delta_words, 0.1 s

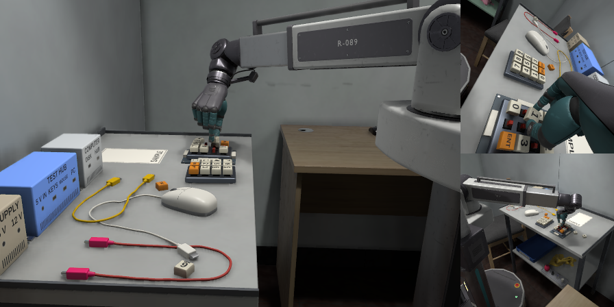R -38 285 1085, -1 100 1, -36 1 -93, 0, tips 15 34 121, 15 66 122, 7 33 70, -8 28 65, -17 31 57. Base. Camera 350, 0 29 96, 100 -2 0

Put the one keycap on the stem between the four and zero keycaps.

R left 1 down 3 near 10 tipnear 1 ccw 16t502514495i502485497m500500500r500500498l501500501 B500500500
